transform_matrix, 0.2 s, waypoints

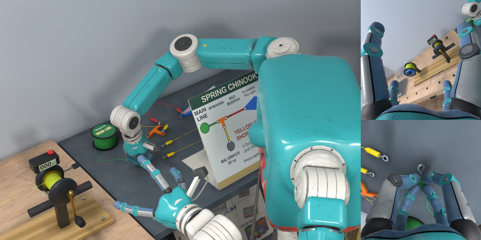R 473 -265 29, -18 -24 -95, 96 18 -22, 9, tips 0 -11 122, 12 0 122, 0 12 122, -11 0 122. L 394 322 431, 66 -75 -7, -74 -67 5, 126, tips 0 73 123, 73 0 123, 0 -73 123, -73 0 123. Base. Camera 278 1261 1258, 4 -82 -57, -100 -3 -3
right matrix: -0.223 0.958 -0.179 0.473 0.955 0.178 -0.237 -0.265 -0.195 -0.224 -0.955 0.029; gripper: 0.009; thumb: 0.000 -0.011 0.122; index: 0.012 0.000 0.122; middle: 0.000 0.012 0.122; ring: -0.011 0.000 0.122
left matrix: 0.082 -0.745 0.662 0.394 -0.023 -0.666 -0.746 0.322 0.996 0.046 -0.071 0.431; gripper: 0.126; thumb: 0.000 0.073 0.123; index: 0.073 0.000 0.123; middle: 0.000 -0.073 0.123; ring: -0.073 0.000 0.123
base: 0.000 0.000 0.000

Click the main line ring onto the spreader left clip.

right matrix: -0.424 0.890 -0.169 0.473 0.901 0.394 -0.183 -0.276 -0.096 -0.230 -0.968 0.043; gripper: 0.000; thumb: 0.000 0.001 0.115; index: -0.006 0.001 0.111; middle: 0.001 -0.006 0.111; ring: 0.007 0.001 0.111
left matrix: 0.079 -0.745 0.663 0.394 -0.023 -0.666 -0.746 0.322 0.997 0.044 -0.070 0.431
